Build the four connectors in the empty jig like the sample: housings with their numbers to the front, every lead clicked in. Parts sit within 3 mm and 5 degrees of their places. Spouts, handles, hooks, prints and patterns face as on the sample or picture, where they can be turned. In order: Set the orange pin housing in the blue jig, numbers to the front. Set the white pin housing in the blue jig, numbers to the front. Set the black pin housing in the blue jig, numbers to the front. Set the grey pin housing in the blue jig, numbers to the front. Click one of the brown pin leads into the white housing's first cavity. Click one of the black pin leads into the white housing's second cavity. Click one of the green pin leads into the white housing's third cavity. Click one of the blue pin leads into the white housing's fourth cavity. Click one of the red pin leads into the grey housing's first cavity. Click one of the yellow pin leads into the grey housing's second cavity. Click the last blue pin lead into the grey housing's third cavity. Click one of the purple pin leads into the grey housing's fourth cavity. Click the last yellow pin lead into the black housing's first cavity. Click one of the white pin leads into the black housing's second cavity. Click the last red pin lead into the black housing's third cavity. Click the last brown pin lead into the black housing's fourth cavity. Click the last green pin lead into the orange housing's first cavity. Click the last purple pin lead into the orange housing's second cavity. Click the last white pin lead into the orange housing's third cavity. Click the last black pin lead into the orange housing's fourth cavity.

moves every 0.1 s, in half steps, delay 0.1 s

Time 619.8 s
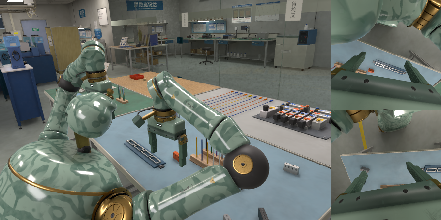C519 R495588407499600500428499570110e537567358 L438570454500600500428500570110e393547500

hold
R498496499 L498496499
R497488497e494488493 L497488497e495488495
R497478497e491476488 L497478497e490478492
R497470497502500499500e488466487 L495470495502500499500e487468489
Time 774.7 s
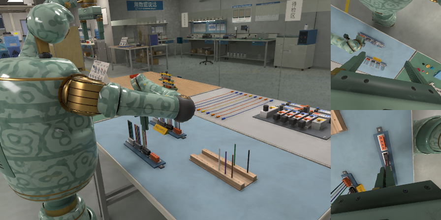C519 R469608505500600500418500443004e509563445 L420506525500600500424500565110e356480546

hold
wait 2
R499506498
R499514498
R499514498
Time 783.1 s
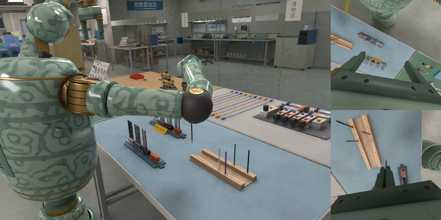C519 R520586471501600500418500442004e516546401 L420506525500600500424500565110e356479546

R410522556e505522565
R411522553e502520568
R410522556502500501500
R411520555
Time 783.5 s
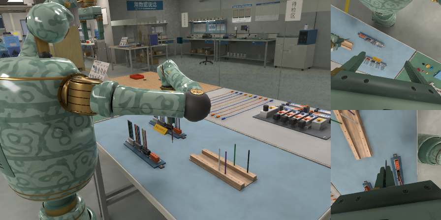C519 R498592485501600499418500442004e517551416 L420506525500600500424500565110e356480546

R411522555
R415528552
R424534548
R448544531
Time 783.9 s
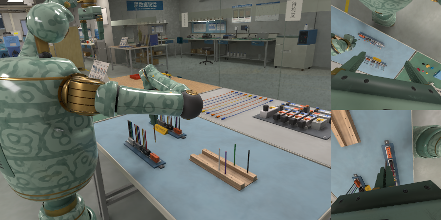C519 R478598497501600500418500442004e514557436 L420506525500600500424500565110e356479546

R475548515
R491536505
R498518499
R499506498
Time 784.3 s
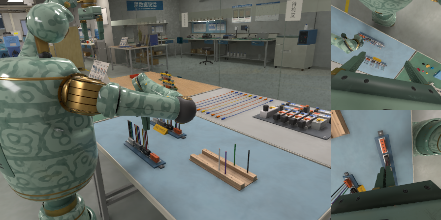C519 R471606502500600500418500442004e510563442 L420506525500600500424500565110e356480546

hold
hold
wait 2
R500486500
R500472500
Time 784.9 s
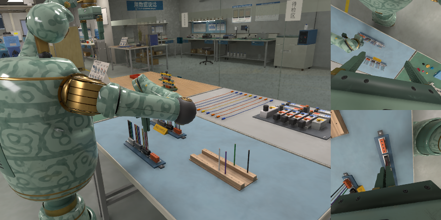C519 R471608502500600500418500442004e510564441 L420506525500600500424500565110e356480546

R500474500
R500486500
R500494500
hold
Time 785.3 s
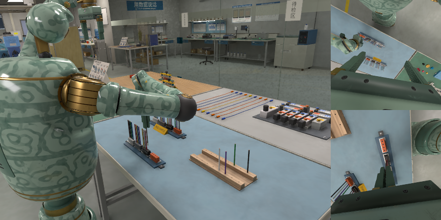C519 R471603502500600500418500442004e510561442 L420506525500600500424500565110e356480546

R498498501
hold
hold
hold
R498506499
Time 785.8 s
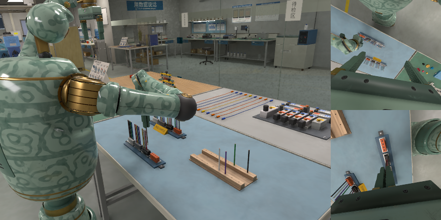C519 R471603502500600500418500442004e510561442 L420506525500600500424500565110e356480546

R498514499
R498520499
R498520499
R498520499
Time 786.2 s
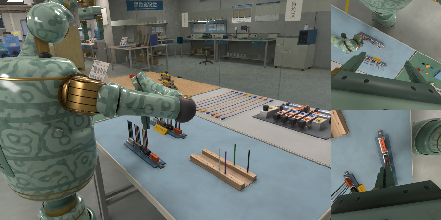C519 R471606502500600500418500442004e510563442 L420506525500600500424500565110e356480546

R500520500
R500516500
R499512498
R500512500
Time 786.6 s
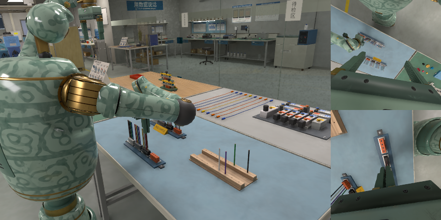C519 R471610502500600500418500442004e509565441 L420506525500600500424500565110e356480546

R500520500
R500528500
R500536500
R500540500
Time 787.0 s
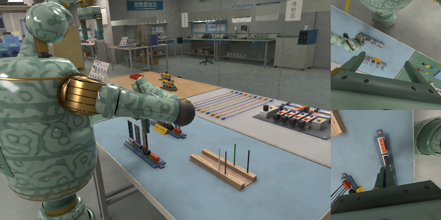C519 R470610502501600500418501442004e509565441 L419506525501600500424500565110e356479546

R502542499
R501542498499500502500
hold
hold
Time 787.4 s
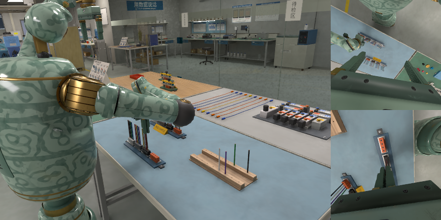C519 R470610502501600501418501442004e509566441 L419506525501600500424500565110e356480546

R503528497
R503516497
R501502498
R501490498
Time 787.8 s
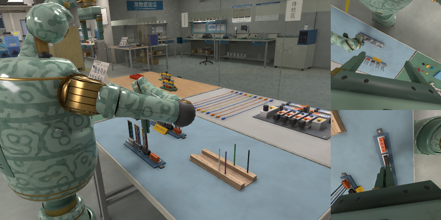C519 R470610502500600501418500442004e509566441 L420506525500600500424500565110e356480546

R501486498
R499488498
R498494499
hold
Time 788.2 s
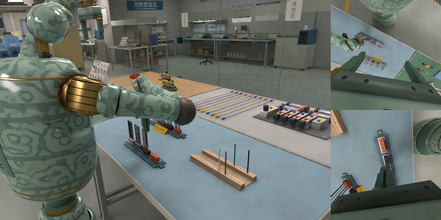C519 R471608502500600500418500442004e510565441 L420506525500600500424500565110e356480546

hold
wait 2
R501506502
R501512502
R500512500
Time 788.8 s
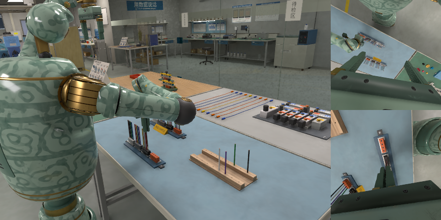C519 R471609502500600500418500442004e510565442 L420506525500600500424500565110e356479546

R500512500
R500514500
R500514500
R499516498
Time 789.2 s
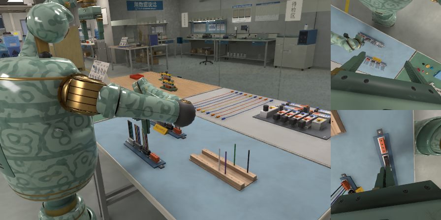C519 R471612502500600500418500442004e509566441 L420506525500600500424500565110e356480546

R498518499
R498516501
R500512500
hold
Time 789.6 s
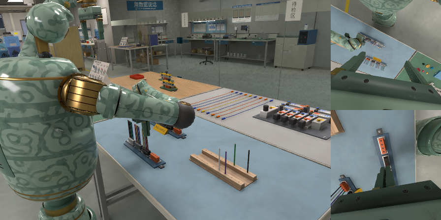C519 R471614502500600500418500442004e509568441 L420506525500600500424500565110e356479546

hold
R500506500
R500500500500500500522
hold
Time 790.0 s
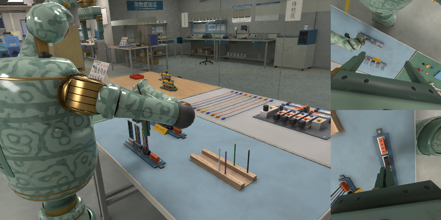C519 R471614502500600500418500442004e509568441 L420506525500600500424500565110e356480546

hold
R498498499
hold
hold
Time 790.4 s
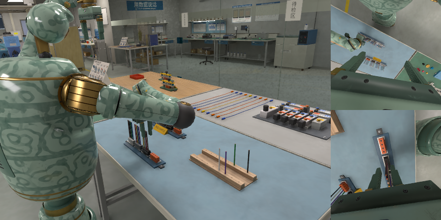C519 R471614502500600500418500442026e509568441 L420506525500600500424500565110e356480546

hold
R500480500
R504460499
R521444492
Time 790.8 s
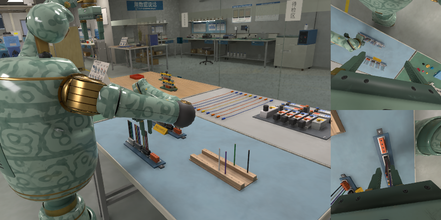C519 R471611503500600500418500442026e509567441 L420506525500600500424500565110e356480546

R541436485
R565458474
R587484468
R596496465
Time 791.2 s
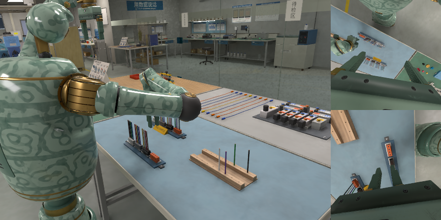C519 R482601498500600500418500442026e513559435 L420506525500600500424500565110e356480546

R598500465
R596502465499500498500
R594500464
R598500465
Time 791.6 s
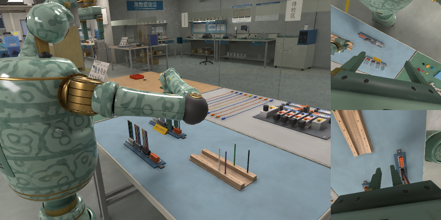C519 R501601492500600500418500442026e516555421 L420506525500600500424500565110e356480546

R596500465
R598500465498500499500
R596500465
R596502465
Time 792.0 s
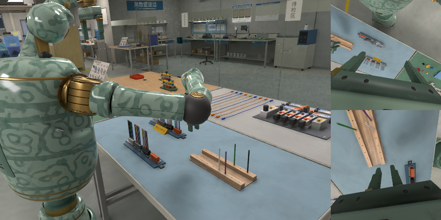C519 R526601483499600500418499442026e517552411 L420506525500600500424500565110e356480546

R596502465
R596500465
R594500466
R592508466
